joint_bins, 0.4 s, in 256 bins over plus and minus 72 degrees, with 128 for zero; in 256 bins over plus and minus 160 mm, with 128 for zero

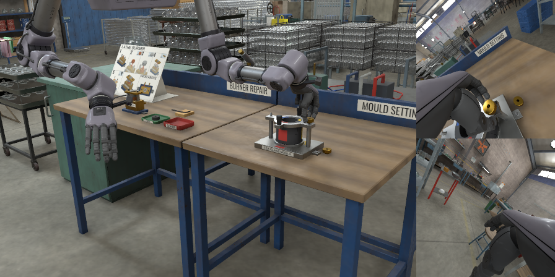R joints -42 12 130 150 45 -130, 282 -264 142, 26 -14 -95, 87 -40 30, 96, tips 15 -12 123, 26 105 124, 5 106 125, -16 106 122, -40 102 103. L joints 5 5 86 -31 -101 103, 395 412 130, 0 0 -100, 29 -96 0, 37, tips 15 -20 124, 23 -72 125, 5 -72 125, -11 -40 66, -27 -38 59. Torso joints 627. Base. Camera 1282 -689 552, -75 57 -33, 61 79 -4

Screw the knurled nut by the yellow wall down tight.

128 128 128 128 128 128 255 128 128 128 128 128 128 128 128 128 128 128 128 128 128 128 127 128 128 128 131 125 54 128 119 128 127 136 128 128 133 128 128 128 128 128 128 128 128 128 128 128
